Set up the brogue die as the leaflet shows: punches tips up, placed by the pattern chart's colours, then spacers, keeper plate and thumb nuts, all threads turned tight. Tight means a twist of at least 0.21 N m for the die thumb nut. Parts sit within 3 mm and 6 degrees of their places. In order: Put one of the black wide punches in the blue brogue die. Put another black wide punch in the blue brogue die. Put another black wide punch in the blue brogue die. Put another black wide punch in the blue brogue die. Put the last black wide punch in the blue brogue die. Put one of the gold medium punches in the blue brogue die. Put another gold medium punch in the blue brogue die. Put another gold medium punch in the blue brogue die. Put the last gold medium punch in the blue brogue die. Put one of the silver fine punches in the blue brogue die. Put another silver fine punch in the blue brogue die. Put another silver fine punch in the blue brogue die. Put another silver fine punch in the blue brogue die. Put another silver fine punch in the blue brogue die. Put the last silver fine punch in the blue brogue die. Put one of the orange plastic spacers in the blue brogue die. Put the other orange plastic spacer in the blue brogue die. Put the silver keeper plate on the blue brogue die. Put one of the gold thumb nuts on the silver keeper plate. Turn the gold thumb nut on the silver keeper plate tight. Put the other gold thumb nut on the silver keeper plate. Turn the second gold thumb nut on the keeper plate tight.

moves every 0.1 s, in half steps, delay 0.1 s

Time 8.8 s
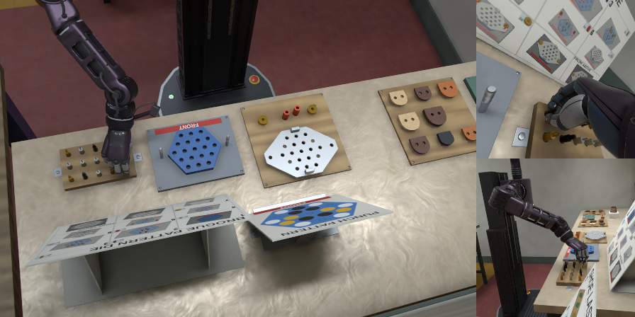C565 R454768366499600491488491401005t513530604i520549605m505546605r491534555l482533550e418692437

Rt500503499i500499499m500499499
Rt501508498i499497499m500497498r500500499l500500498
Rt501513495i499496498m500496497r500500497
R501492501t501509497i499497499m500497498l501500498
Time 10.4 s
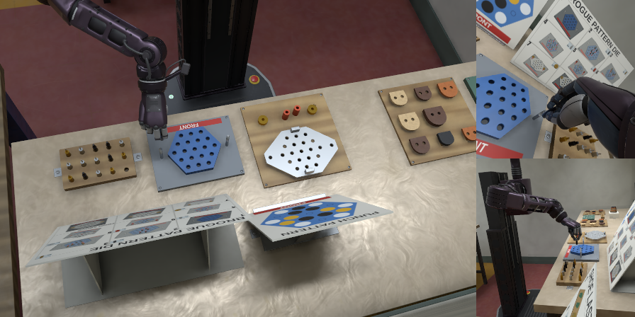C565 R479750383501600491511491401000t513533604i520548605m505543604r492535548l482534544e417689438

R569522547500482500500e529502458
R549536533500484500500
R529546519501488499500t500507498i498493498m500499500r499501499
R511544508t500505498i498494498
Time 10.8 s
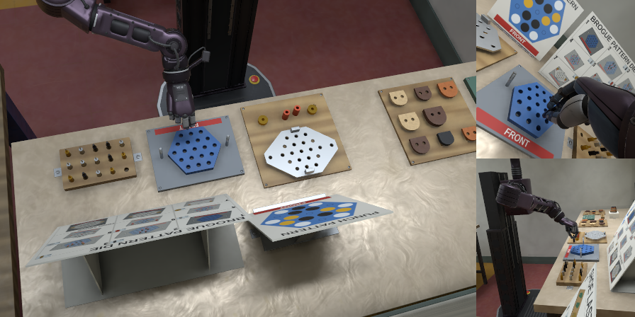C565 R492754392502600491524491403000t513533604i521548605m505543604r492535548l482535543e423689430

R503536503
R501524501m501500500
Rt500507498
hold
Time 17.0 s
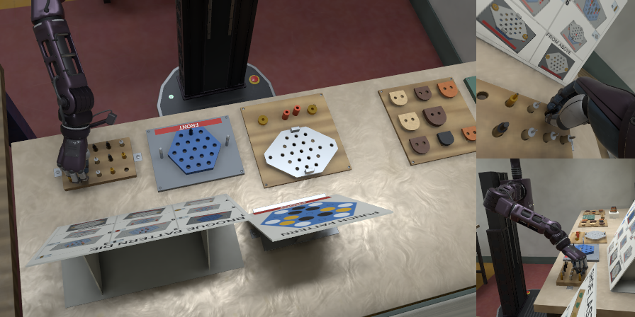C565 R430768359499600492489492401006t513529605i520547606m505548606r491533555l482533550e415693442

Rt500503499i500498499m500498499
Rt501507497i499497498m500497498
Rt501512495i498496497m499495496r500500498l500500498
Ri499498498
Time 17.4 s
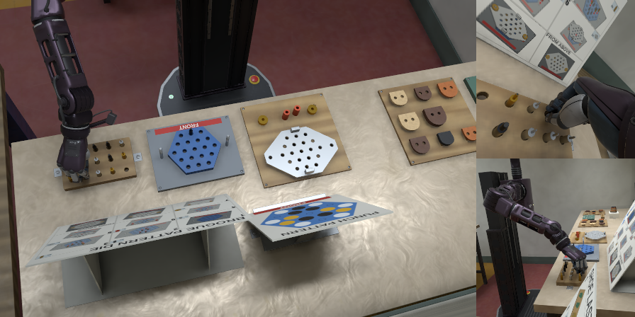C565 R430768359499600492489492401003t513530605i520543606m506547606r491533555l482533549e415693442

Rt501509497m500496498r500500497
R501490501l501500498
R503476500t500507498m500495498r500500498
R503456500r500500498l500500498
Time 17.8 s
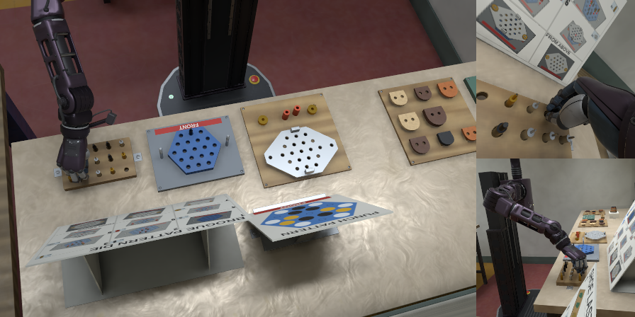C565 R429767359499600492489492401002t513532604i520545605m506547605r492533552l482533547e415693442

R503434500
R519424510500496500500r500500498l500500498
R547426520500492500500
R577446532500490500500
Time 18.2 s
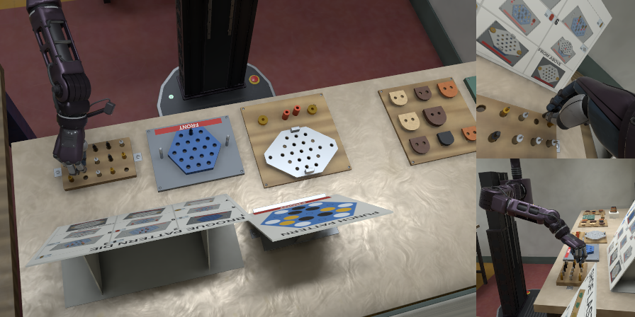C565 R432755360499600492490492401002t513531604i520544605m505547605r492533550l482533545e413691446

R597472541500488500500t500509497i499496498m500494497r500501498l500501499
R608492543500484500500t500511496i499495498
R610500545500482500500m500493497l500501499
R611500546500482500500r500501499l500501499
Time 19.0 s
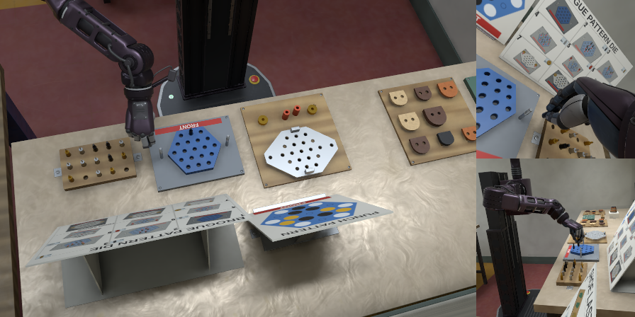C565 R472750377501600491512491401001t513532604i520544605m506547606r492535547l482535543e414691443

R607500545500484500500
R597508541500486500500
R583520535500488500500e547486437
R560534527501490499500e543480447
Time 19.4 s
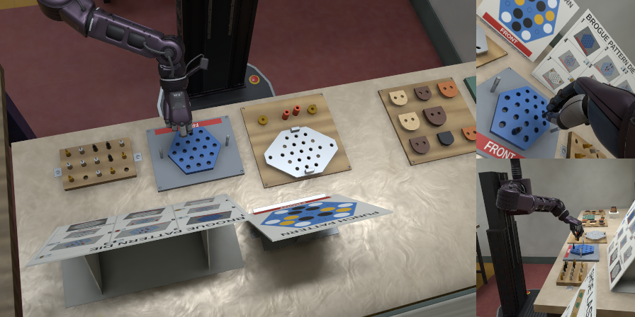C565 R492751386502600491522491403001t513532604i520544605m506547606r492535547l482535543e421693432

R533544515500492500500
R514546508
R504538504
R501524501
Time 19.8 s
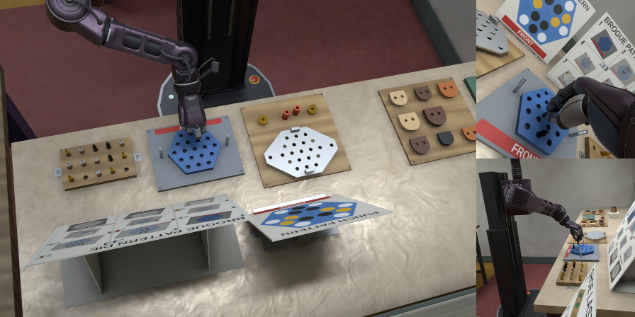C565 R499759388502600491526491404001t513532604i520544605m506547606r492535547l482535543e428692424

R501512501
hold
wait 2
R500500500
R501506499
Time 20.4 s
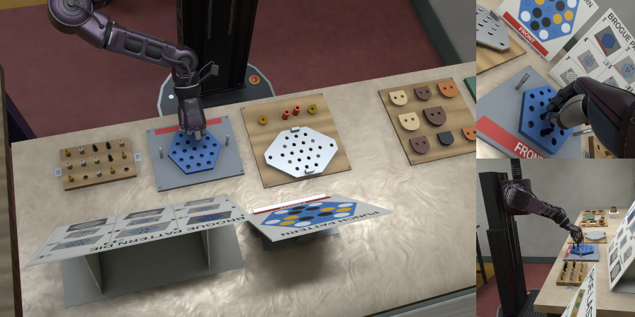C565 R499762388502600492526491404001t513532604i520544605m506547606r492535547l482535543e429694423

R501510499
R503510500
R501510501
R501512501
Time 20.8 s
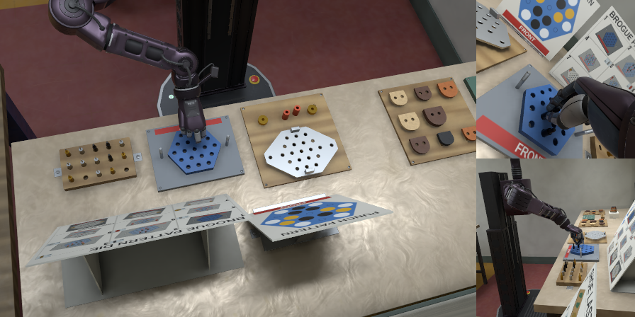C565 R499763388502600492526491404001t513532604i520544605m506547606r492535547l482535543e429694423

R501512501t500510497i499496499m499492496r500501500
R501510501
R501508501
hold
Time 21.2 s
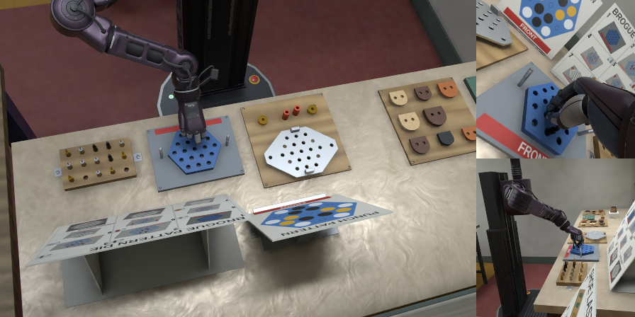C565 R499766388502600492526491404001t513532604i520544605m506547605r492536547l482535543e430695422

hold
hold
Rt500505498i500498499m500496498
Rt500500499i500499500m500499500
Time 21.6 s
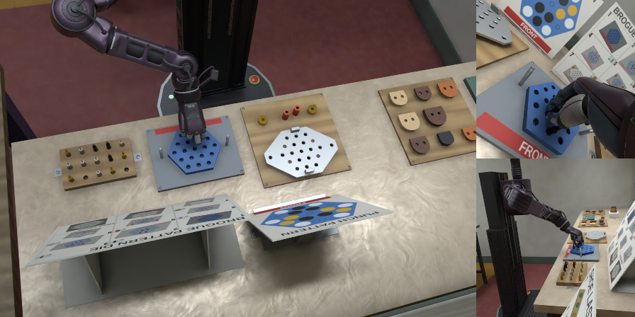C565 R499766388502600492526491404001t513532604i520544605m505547605r492536547l482535543e430696422

Rt500498500i500502500m500502500
Rt500496500i500505500m500504500
Rt500496500i500506500m500505500
Ri500504500
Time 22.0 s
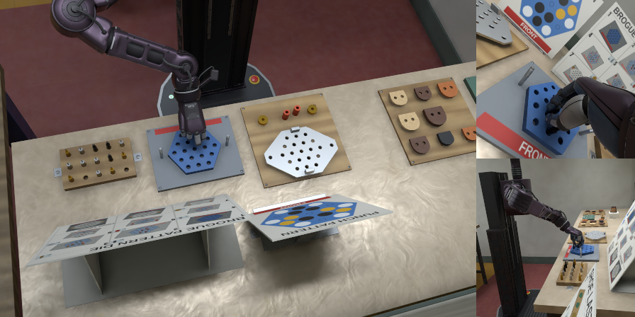C565 R499766388502600492526491404007t513528604i520547605m506550605r492536547l482535543e430696422

Rt500499500i500504500m500502500r500499503l500500502
Rl501498504
R501492501r500497504l500499503
R501478501i500501500r500499505l500498504
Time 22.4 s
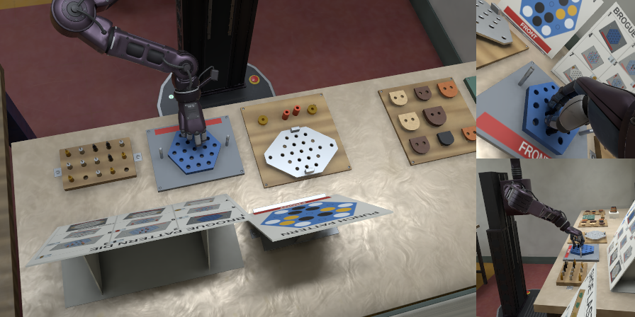C565 R499766388502600492526491404013t513526604i520551605m506552606r492535550l482534545e430696422

R494458500500502500500l500499503
R482440496500504500500l501499503
R456442488500508500500t500497500i500503500m500502500r500500502
R423462479500512500500
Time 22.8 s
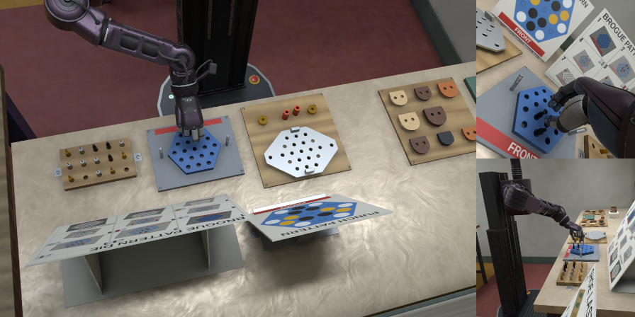C565 R496757387502600492524491403013t513526604i520552605m506553606r492534554l482533549e427693425

R398482471500514500500l500500501
R388494470500518500500
R385498470499522501500
R386498468499524501500
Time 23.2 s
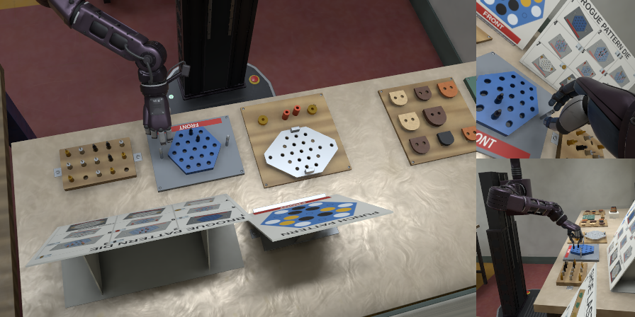C565 R476754382502600492514491401018t513524604i520555605m506554606r492534555l482533550e417691439

R388500467500524500500
R389502468500522500500
R402512472499520501500
R420530479499518501500
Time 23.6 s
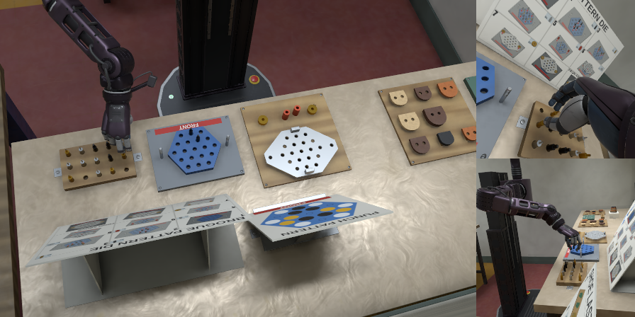C565 R453754375500600491498491400018t513524604i520555605m506554606r492534555l482533550e411691450

R447546485499516501500
R476556493501510501500
R496550499501506501500
R503540500
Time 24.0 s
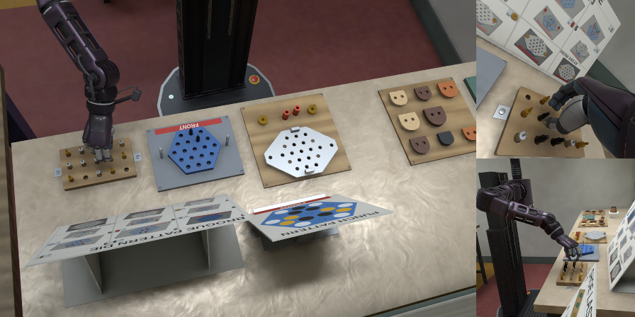C565 R444764372499600492489492401018t513524604i520555605m506554606r492534555l482533550e411692450

R503524500
R503512503
hold
hold
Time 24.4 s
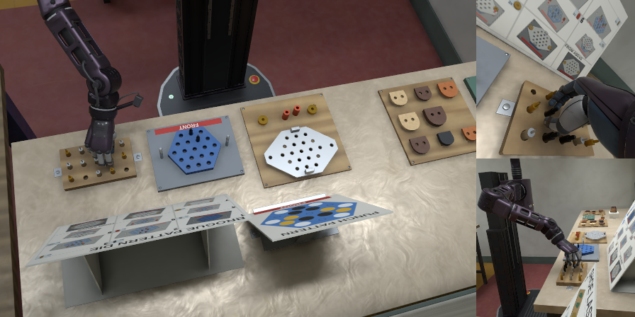C565 R444768373499600492488492401018t513524604i520555605m506554606r492534555l482533550e412693447

hold
Rt500504500i500495500m500494500
hold
Rt500504500i500495500m500494499
Rt500504500i500495500m500494499
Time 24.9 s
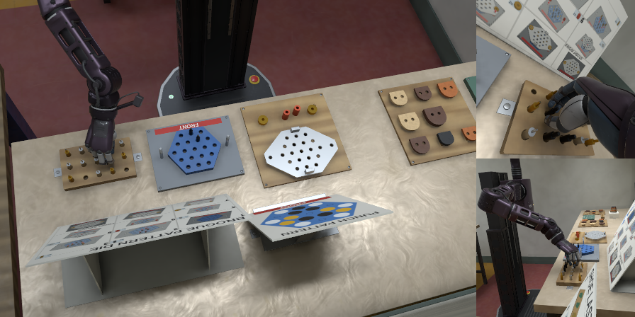C565 R444768373499600492488492401011t513527604i520551605m506550606r492534555l482533550e412693447

Rt500504500i500495500m500494500
Rt500504500i500495500
Rt500499500i500494500m500501500
Rt500504499i499498499m499498498
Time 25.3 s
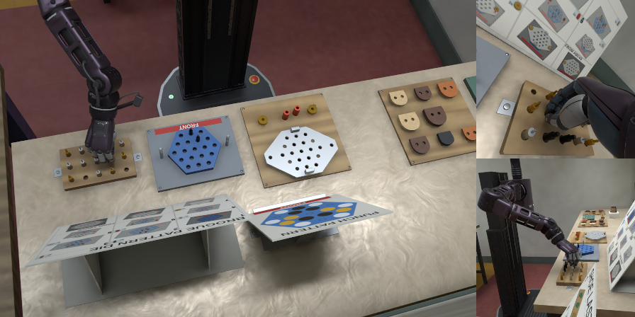C565 R444768373499600492488492401004t513529605i521546606m506545606r492534555l482533550e412693447

Rt500509497i498497498m499495497r500500498l500500498
Rt501510497i499499498l501500498
R500492500r500500497
R501478499i499496499l501500498
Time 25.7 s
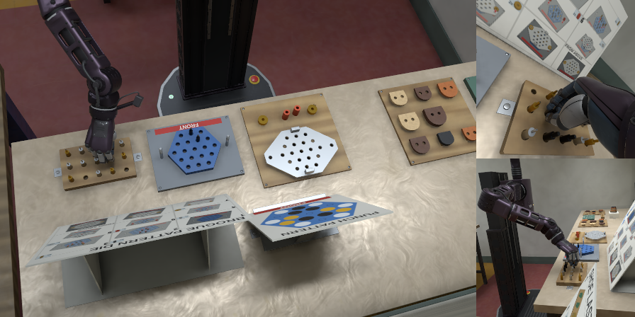C565 R444768373499600492488492401003t513530604i520546605m505545605r492534554l482533549e412693447

R503456500t500507498r500500498
R501434501500496500500i499495498r500500498l500500498
R519426507500492500500
R547428515500488500500i499495498r500500498l500500498
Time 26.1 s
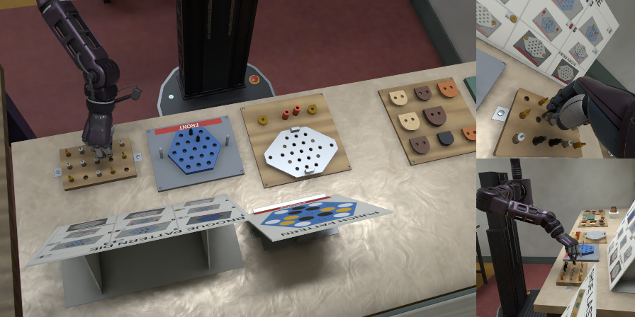C565 R444758373499600492490492401002t513531604i520546605m505544605r492533551l483533546e411692451

R578446523500484500500
R598472528500482500500t500509497m500496498r500500498l500501498
R612492530500478500500t500510497i498494498m500495498
R614500532500478500500t500511497r499501498
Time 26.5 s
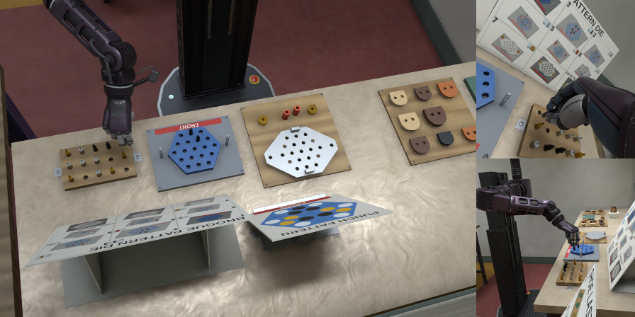C565 R459750377500600491501491400002t513531604i520546605m505544605r492533549l482533544e411691451

R614500532500476500500l500501499
R611500532500478500500
R600508529500480500500r500501499e534500439
R584522525500482500500
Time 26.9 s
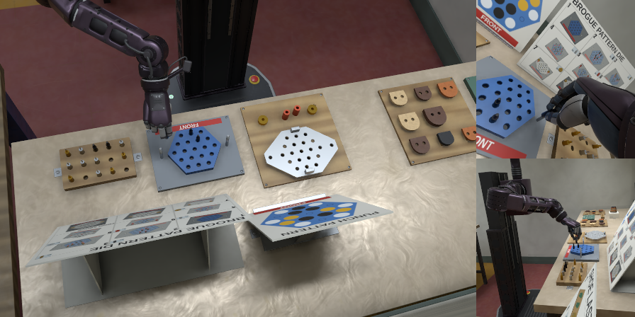C565 R481750383501600491516491402001t513531604i520546606m505544605r491534548l482534543e416692440

R560534519500484500500
R534546511501488499500t499508497r500501499l500501499
R514544505t499506497i499495498m500496498
R504538504r500501500
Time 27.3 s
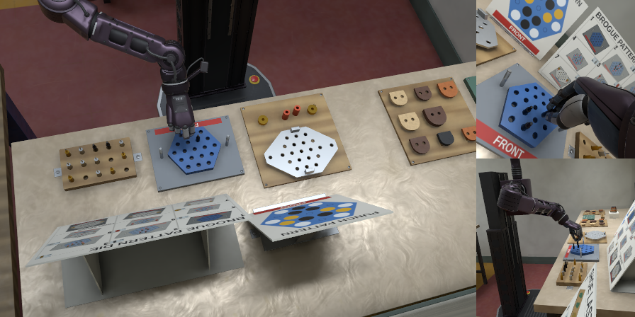C565 R492757386502600491526491404002t513531604i520546606m505544605r492535547l482535543e422693431

R501524501
R501510501t499508498l500500501
R501502501
hold
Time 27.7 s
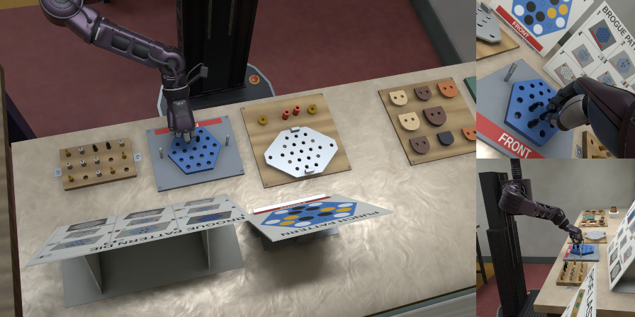C565 R492762387502600492526491404002t513530604i520545605m506544605r492536547l482535543e423695430

hold
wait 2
R503500500
R501506499
R501510499
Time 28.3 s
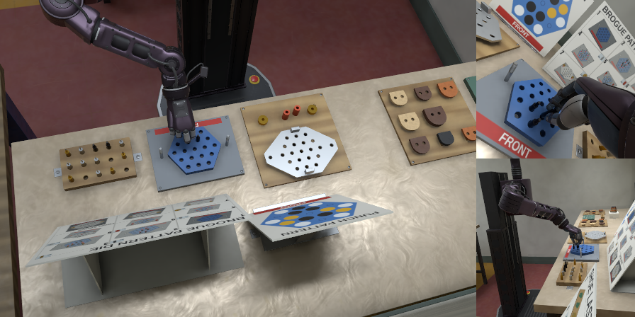C565 R492762387502600492526491404002t512530604i520545605m506544605r492536547l481535543e423695429

R501512501
R501510501
R501512501
R503498500t501510496m499496498
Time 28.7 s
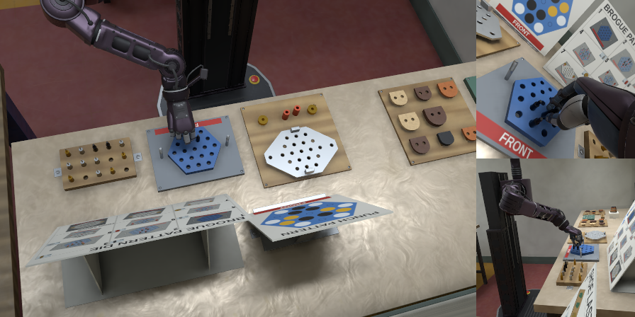C565 R492763386502600491526491404002t512530604i520545605m506544605r492536547l481535543e424696429

hold
Rt501510497
Ri499495498l500500499
hold
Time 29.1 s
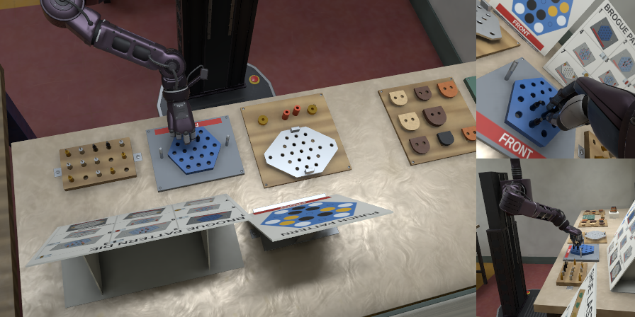C565 R492763386502600492526491404001t512531604i520546605m505544605r492536547l481535543e424696429

hold
R501502499t501507498i499496499m500497499
hold
R503502500l501500501
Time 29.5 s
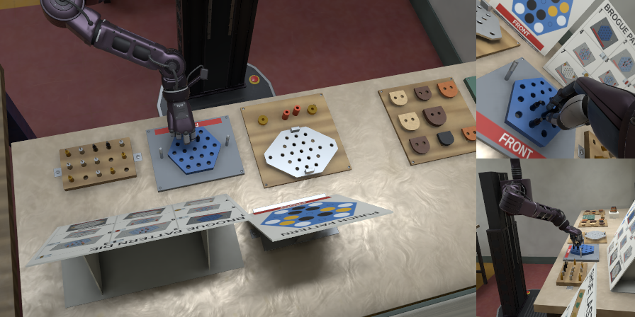C565 R492763386502600492526491404001t512531604i520545605m505544605r492536547l481535542e424696429

R504502501t501509497i498495498m500496498
R506502503t501510497
R503502506t502511496i498494497m500495498
hold
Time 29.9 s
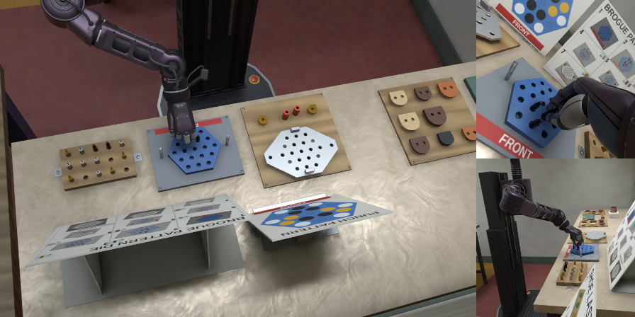C565 R492763386502600491526491404001t512531604i520545605m505544605r492536547l482535543e424696429

R500502506
R499502504t501511496l500500499
R497502503
R499502499
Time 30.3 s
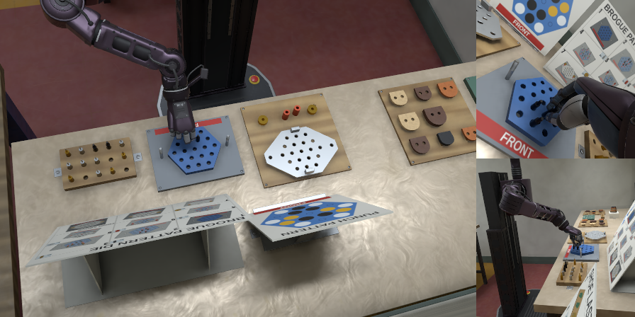C565 R492763387502600491526491404001t513531604i520546605m506544605r492536547l482535543e424696429

R500502497t501509497i499494498m499496498
R503500497t500507498i499495499m499497499
R506498497l500500501
R506498500
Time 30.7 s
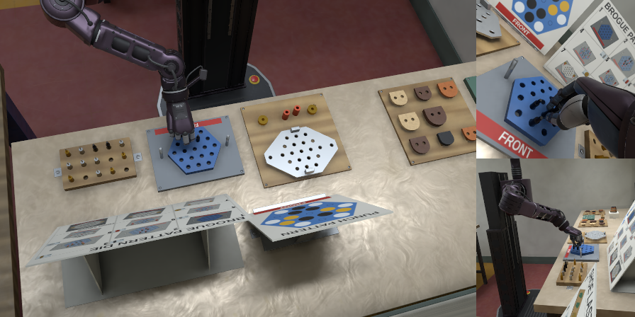C565 R492764386502600492526491404001t513531604i520546605m505544605r492536547l482535542e424696429

R503498503i499495498
R501500504
hold
hold
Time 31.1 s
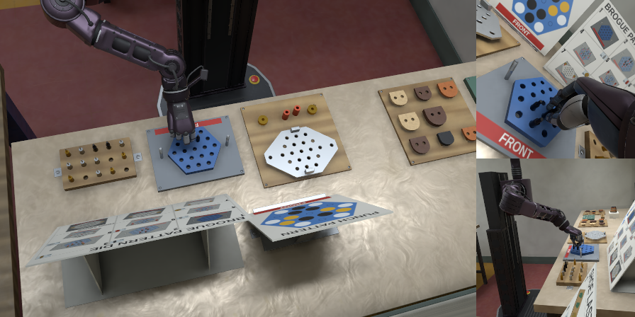C565 R492764386502600492526491404002t512531604i520545605m505544606r492536547l481535543e424696429

hold
hold
R501504501
R501508501
R501510501
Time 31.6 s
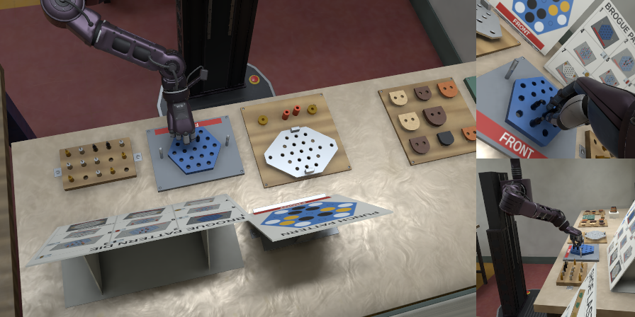C565 R492764386502600492526491404001t512531604i520545605m505544606r492536547l481535543e424697429

R501508501
R501508501
hold
hold
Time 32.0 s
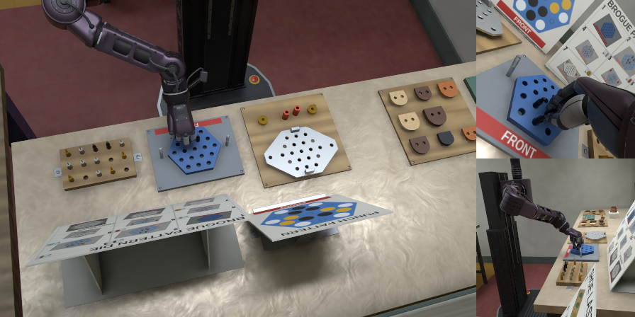C565 R492766386502600492526491404001t512531604i520545605m505544606r492536547l481535543e424697429

R503500500
hold
hold
Rt501506498i499496498m500498498
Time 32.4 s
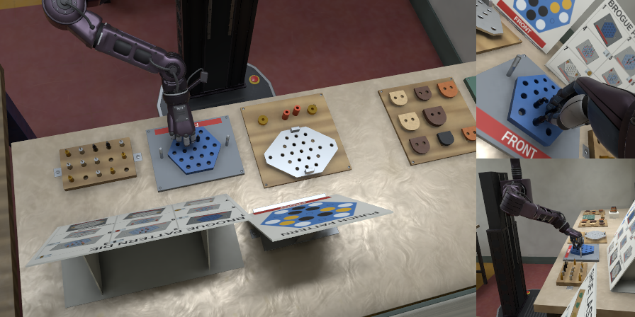C565 R492766386502600492526491404001t512531604i520545605m505544606r492536547l481535543e424698429

Rt500502500i500499500m500499500
Rt500499500i500501500m500501500
Rt500497500i500503500m500503500
Rt500495500i500505500m500505500
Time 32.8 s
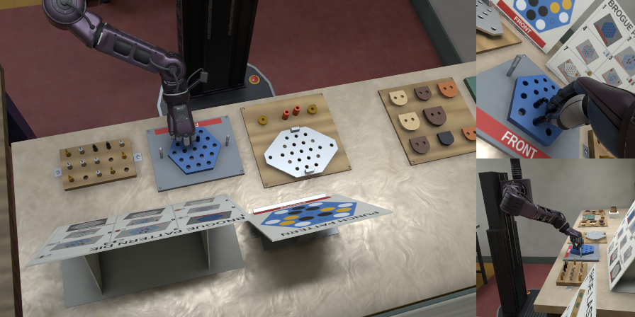C565 R492766386502600492526491404004t512529605i521546606m505545606r492536547l481535543e424698429

hold
Rt500498500i500504500m500506500r500499501l500499501
Rt501501500r500499504
R501498501r500499503l500499502
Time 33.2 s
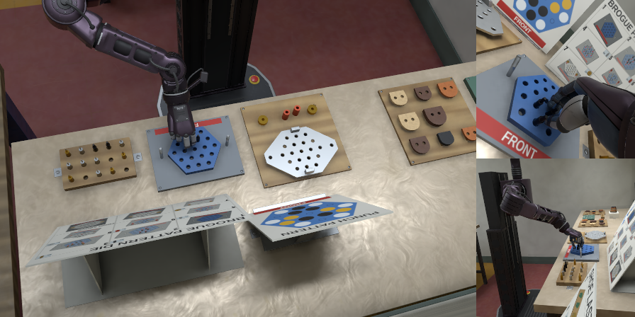C565 R492766386502600492526491404013t512525605i521551605m505551605r492535548l481535544e424698429

R501486501i499501500r500498504l501498503
R500470503r500499504l501499504
R493450502500502500500
R479440499500504500500t500497500i500503500m500502500r500501503l500500503
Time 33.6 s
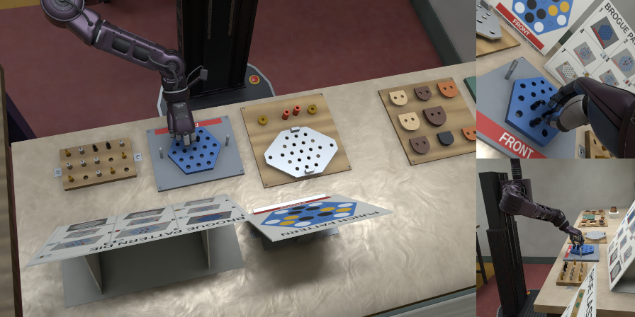C565 R492763386503600492526491404013t513527605i520552605m505553605r492534553l482533547e424697429

R445450494500510500500r500500502
R414468492500514500500i500502500
R395486491500518500500
R389494491499520501500
